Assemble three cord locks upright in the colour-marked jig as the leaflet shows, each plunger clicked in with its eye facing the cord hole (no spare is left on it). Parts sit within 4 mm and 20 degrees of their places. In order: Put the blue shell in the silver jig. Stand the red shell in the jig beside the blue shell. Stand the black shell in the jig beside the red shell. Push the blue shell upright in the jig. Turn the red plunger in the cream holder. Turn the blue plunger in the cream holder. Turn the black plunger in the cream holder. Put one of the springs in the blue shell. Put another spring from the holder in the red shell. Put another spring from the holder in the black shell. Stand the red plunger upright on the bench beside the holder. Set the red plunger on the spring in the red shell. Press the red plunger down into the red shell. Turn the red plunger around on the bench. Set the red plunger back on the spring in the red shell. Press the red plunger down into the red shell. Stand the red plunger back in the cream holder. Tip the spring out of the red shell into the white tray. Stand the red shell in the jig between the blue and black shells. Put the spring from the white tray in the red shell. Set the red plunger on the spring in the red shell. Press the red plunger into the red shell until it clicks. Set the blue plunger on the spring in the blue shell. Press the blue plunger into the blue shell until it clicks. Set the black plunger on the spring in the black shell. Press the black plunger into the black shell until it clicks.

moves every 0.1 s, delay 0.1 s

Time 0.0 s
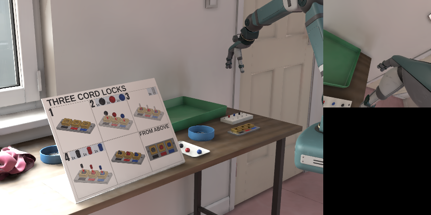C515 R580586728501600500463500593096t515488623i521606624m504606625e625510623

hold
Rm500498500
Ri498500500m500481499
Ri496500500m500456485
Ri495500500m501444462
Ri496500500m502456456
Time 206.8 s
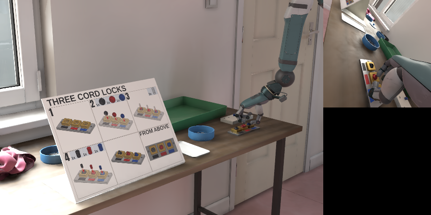C515 R586633671490599505401490511008t517531607i518564608m506543574e637497667

R500491500503497501500
R499490499506493501500
R498493498512487502500
R497498498517482504500
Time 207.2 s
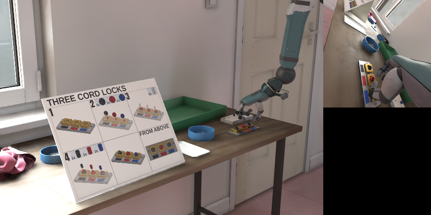C515 R585629671487598513401487499008t517531607i518564608m506543574e639495666

R497502498520479504500
R497503497522479504500
R497502497523479505500
R498502497523479505500
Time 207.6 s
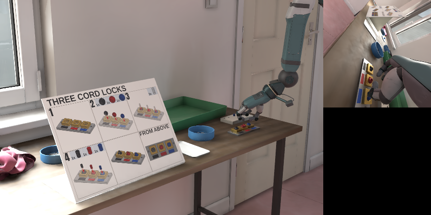C515 R583630671473589537407487465008t517531607i518564608m506543574e636498664

R498502497522481505500
R498503498520483504500
R498503499517487504500
R499502499514490503500
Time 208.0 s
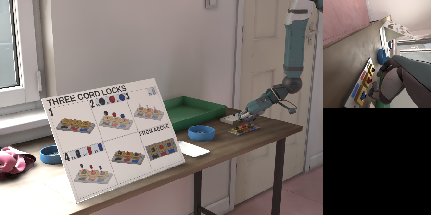C515 R582630671458575551419494442008t517531607i518564608m506543574e633501663

R499504499509493502500
R500505499505496501500
R500504499502498501500
hold
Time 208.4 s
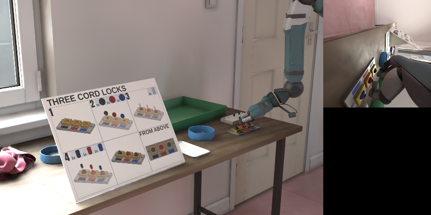C515 R581632670451567556424500435008t517531607i518564608m506543574e630505662

R500500500500500500500
hold
R500501501
R500504501499500499500
R500507500499501499500
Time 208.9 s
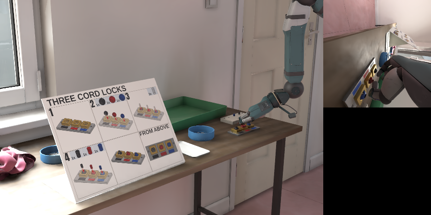C515 R581632671452567556424500435008t517531607i518564608m506543574e630506662

R500507500499501499500
R500506500
hold
R500501500
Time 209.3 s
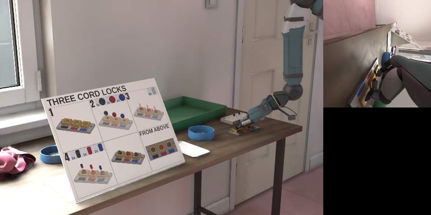C515 R581635671453568556424500435008t517531607i518564608m506543574e629508662

hold
hold
Rt500504500i500495500
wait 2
Rt500502500i500495500
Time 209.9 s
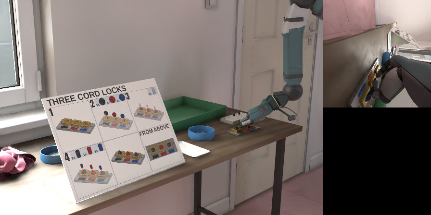C515 R581635671453568556424500435003t517534607i518560608m506543574e629508662

Rt500502500i500495500
Rt500497500i500495500
Ri501495500
Rt500498500i500499500
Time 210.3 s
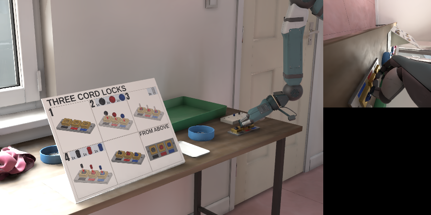C515 R581635671453568556424500435000t517534607i519555608m506543574e629508662

Rt500501499i500499499m500500499
Rt500504500i500497500m500501500
Rt500505500
hold
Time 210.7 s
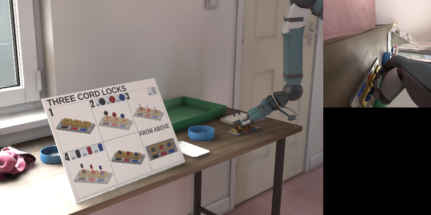C515 R581635671453568556424500435000t517534606i519553608m506543574e629508662

Rt500501499i500499498
Rm500500498
hold
Rt501501499m500500497
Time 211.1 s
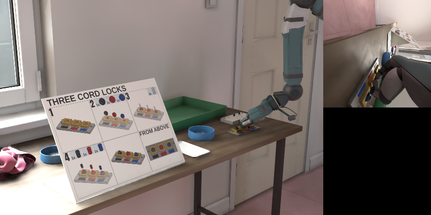C515 R581635671453568556424500435000t517535607i519553608m506544573e629508662

hold
hold
hold
hold
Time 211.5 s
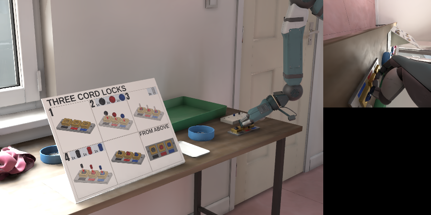C515 R581635671453568556424500435000t518534607i519553608m506544571e629508662

hold
R500499500
R500497500
R500496500
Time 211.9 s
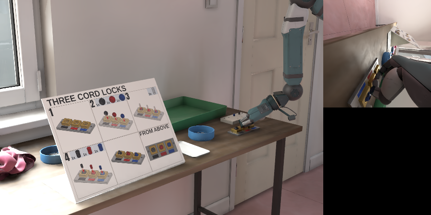C515 R581634671453568556424500435000t518534607i519553607m506544571e629507662

R500496500
R500495500
R500494500
R500494500
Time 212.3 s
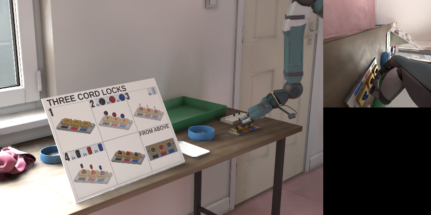C515 R581632671453568556424500435000t518534607i519553607m506544571e630505662

hold
hold
hold
R502495502499502499500
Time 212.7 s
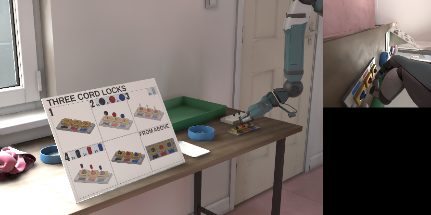C515 R581632671453568556424500435000t518534607i519553607m506544571e631505662

R504491505496504499500
R508491511492509498500
R512494518488514496500
R516495523484518496500
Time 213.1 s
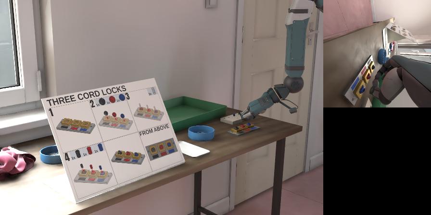C515 R584629674459574554418497443000t518534607i519553607m506544571e634501663

R518495526483521496500
R519497527482522496500
R519498527482523496500
R519500527483524497500
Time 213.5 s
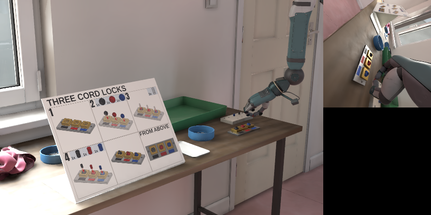C515 R593628685482590540403491476000t518534607i519553607m506544571e641494672

R519502527484524498500
R519505526484524498500
R518508525484524498500
R517511525485524499500
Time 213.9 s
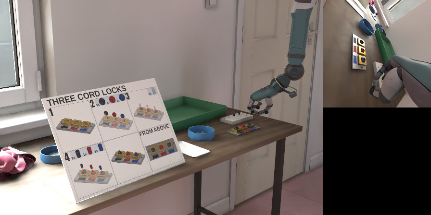C515 R602630695495598520401492514000t518534607i519553607m506544571e645493679

R517514523486523499500
R515515520488521499500
R512514516490517499500
R507512511494510500500
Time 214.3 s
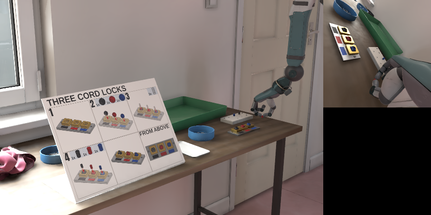C515 R608636702500600502410499544000t518534607i519553607m506544571e644496687

R504510506498505500500
R502507503
hold
R500500500
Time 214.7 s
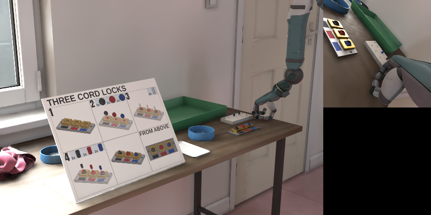C515 R609639703500600500412500548000t518534607i519553607m506544571e643499689

R500499500500500500500
R500500500
R500501500
R500502500
R500503500
hold
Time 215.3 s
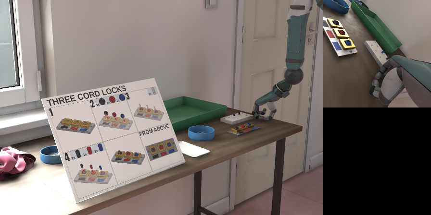C515 R609640703500600500412500548000t518534607i519553607m506544571e643499689

R500501500
hold
hold
Rt500501499
Rt499500500i500499500
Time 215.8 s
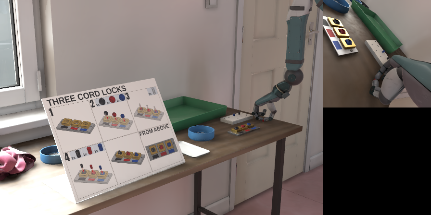C515 R609640703500600500412500548000t518534607i519553607m506544571e642500689

Rt500498500i500502500
Rt500495501i499505500
Rt500494501i499509500m500500501
Rt500498500m500500502
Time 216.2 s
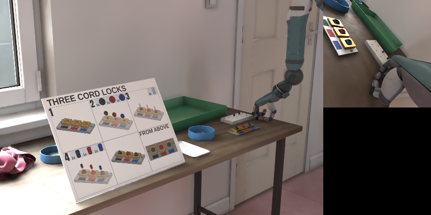C515 R609640703500600500412500548002t518533607i519555607m506544571e642500689

hold
Rt500502499m500500502
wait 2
R500499500
R500497500
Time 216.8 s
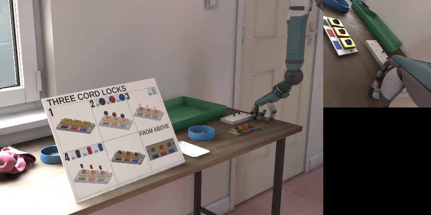C515 R609640703500600500412500548007t518531606i518562608m506544574e642500689

R500496500
R500496500
R500497500
hold
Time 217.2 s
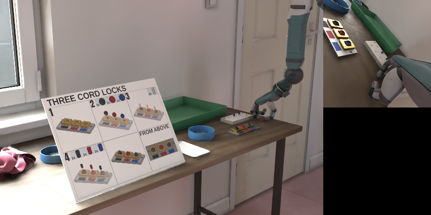C515 R609639703500600500412500548007t518531606i518562608m506544574e643498689

hold
hold
R498500501
R497499502
R495500503
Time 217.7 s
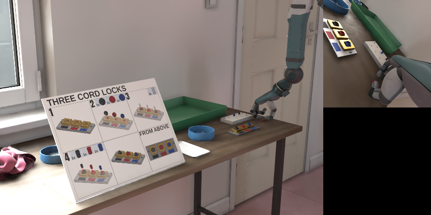C515 R608638704500600500412500548007t518531606i518562608m506544574e644498688

R494500504
R495501503
R497502502
R498502501
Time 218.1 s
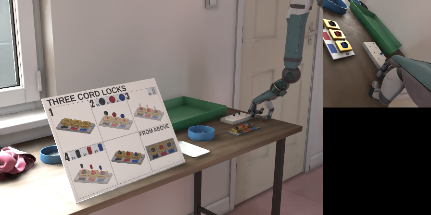C515 R606639705500600500412500548007t518531606i518562608m506544574e643498689

R499502500
hold
R500501500
hold
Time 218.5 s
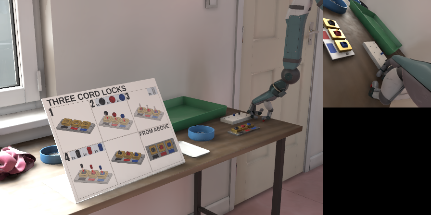C515 R606639705500600500412500548007t518531606i518562608m506544574e643499689

hold
R501501500
R502501499
R503501499t500500501
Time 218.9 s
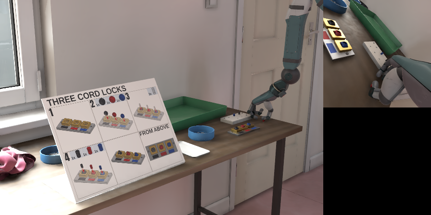C515 R606639705500600500412500548006t518532606i518562608m506544574e643499689

R503501499t500499501
R503501498
R503501498
R503501499
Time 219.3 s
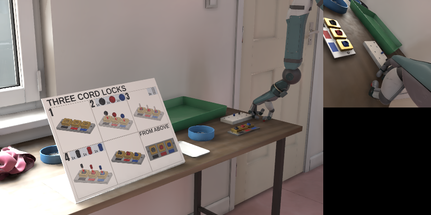C515 R607639704500600500412500548006t518532606i518562608m506544574e643499689

R503501499t500498502
hold
hold
hold
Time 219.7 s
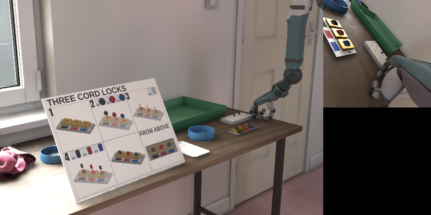C515 R608639704500600500412500548006t518532606i518562608m506544574e643499689

hold
R500501500
hold
R500500500t500498501
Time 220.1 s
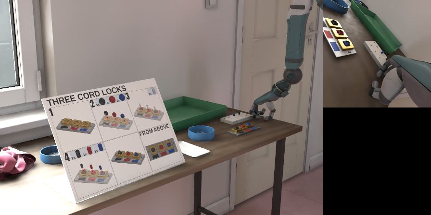C515 R608639704500600500412500548006t518532606i518562608m506544574e643499689

hold
R501500500
R501499500
R500498500
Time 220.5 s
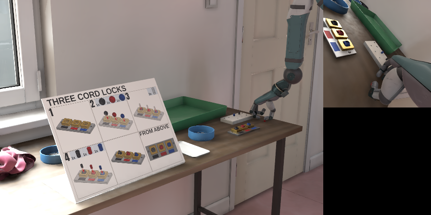C515 R608639704500600500412500548008t518530607i518562608m506544574e643499689

R502498499t500501500
R505499498t500501499
R505500498
R504501499
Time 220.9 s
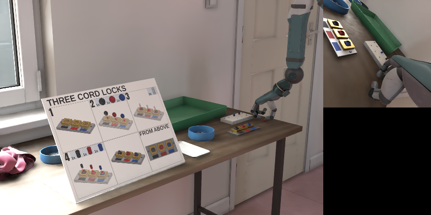C515 R609638703500600500412500548007t518531607i518562608m506544574e644498689

R502502499500501500500
R501501500
R500500500500500500500
hold
R500500499501499500500
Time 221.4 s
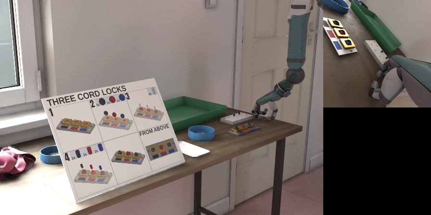C515 R610639703500600500412500548007t518531606i518562608m506544574e643498689

R500501499504494498500
R501503499507489497500
R501503499505492497500
R500503499502497499500
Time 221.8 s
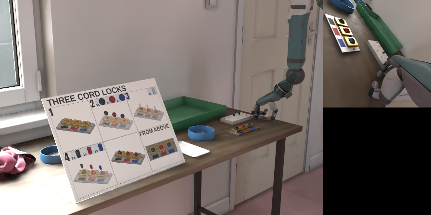C515 R610640703502600507408500539007t518531606i518562608m506544574e643499689

R500502500
R500502500
hold
hold
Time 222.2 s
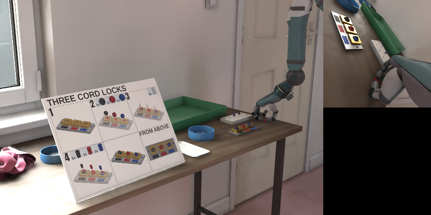C515 R610641703503600507408500538007t518531606i518562608m506544574e642500689

hold
Rt500505500i500495500
hold
hold
Ri501495500
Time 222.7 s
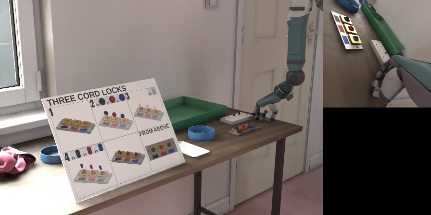C515 R610641703503600507408500538001t518535606i518558608m506544574e642500689

Rt500501500i501495500
Rt500497500i501495500
Rt500498500i500499500
Rt500499499i500500499m500500499
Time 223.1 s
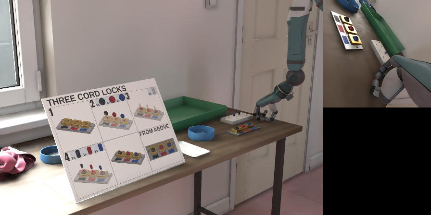C515 R610640703503600507408500538000t518535606i519554608m506544574e642500689

Rt500502499i500499499m500500498
hold
Rt500504500i500497500m500500501
Rt500501500i500500501
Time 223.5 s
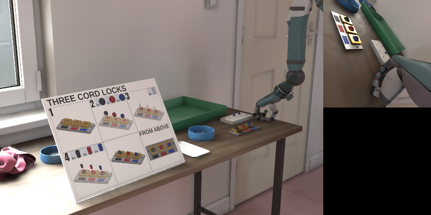C515 R610641703503600507408500538000t518535606i519553607m507544572e642500689

Ri500499500m500500501
Rm500500499
Rt500502500i500498499m500500498
Rm500500498
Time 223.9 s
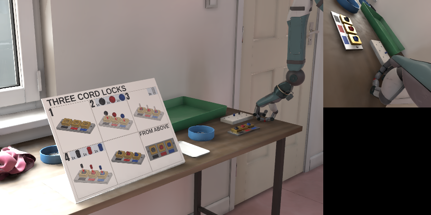C515 R610640703503600507408500538000t517535606i519553608m507544573e642500689

hold
hold
R500500500502497499500
R499500500504494499500
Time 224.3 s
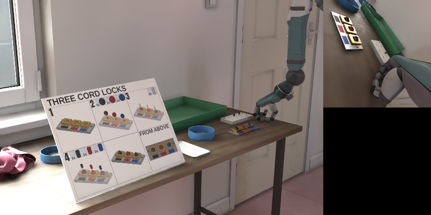C515 R610640703503600508407500537000t517536607i519553608m507544571e642500689

R499500499508489499500
R500500499511485498500
R500500499513484498500
R499500498514483499500
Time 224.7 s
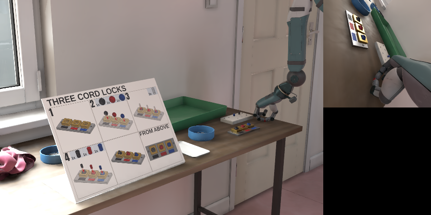C515 R610640703502597523402498518000t517536607i519553608m507544571e641501688

R499500498515483500500
R500500498515483500500
R501500498516484501500
R501501498516485502500
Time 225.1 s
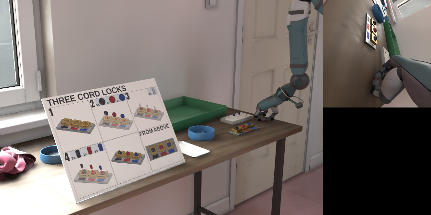C515 R610640703493589545400496493000t517536607i519553608m507544571e638504687

R500501498515487502500
R500501498514489502500
R501500499512491502500
R501501499509493502500
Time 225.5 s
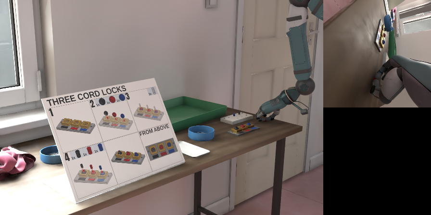C515 R609639703482578560403497475000t517536607i519553608m507544571e634509687

R500501499506496502500
R500501500504497502500
hold
hold
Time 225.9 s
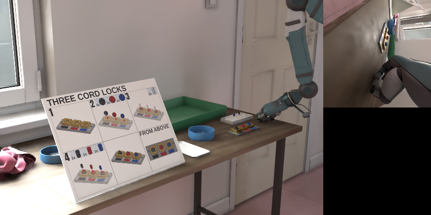C515 R609639703477573564405496470000t517536607i519553608m507544571e632512688

R500497500498501499500
R500494501496503499500
R500493501492506499500
R500495501488509498500
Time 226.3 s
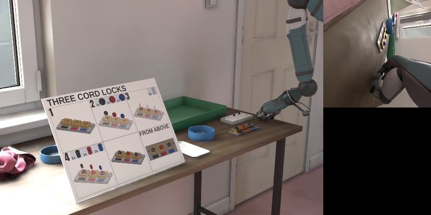C515 R609638703480576562404496473000t517536607i519553608m507544571e634510687

R499496502484512498500
R499497503482516499500
R500497503480518500500
R500498502480520501500
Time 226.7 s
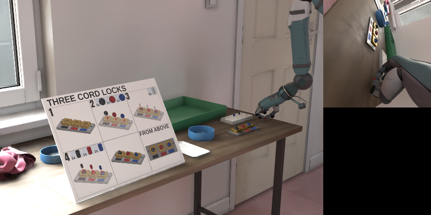C515 R610637703492589544400494494000t517536607i519553608m507544571e639502687

R501498502480521502500
R501499502481522504500
R501500502482523505500
R501500502483523506500
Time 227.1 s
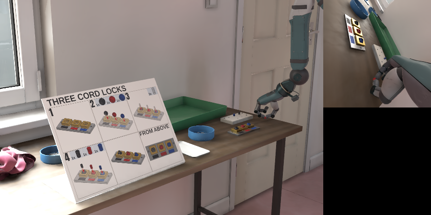C515 R610637703498599515405493531000t517536607i519553608m507544571e643498688

R501500502484523508500
R502501502485523509500
R502501501485523510500
R503501501486523512500
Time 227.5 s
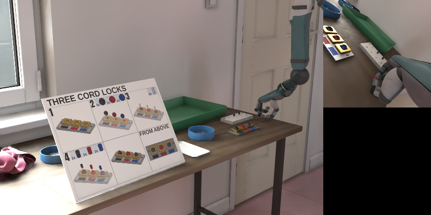C515 R610637703489599496420493559000t517536607i519553608m507544571e644499689

R503502501487522514500
R503503501487521515500
R502503500487520517500
R502503500488519518500
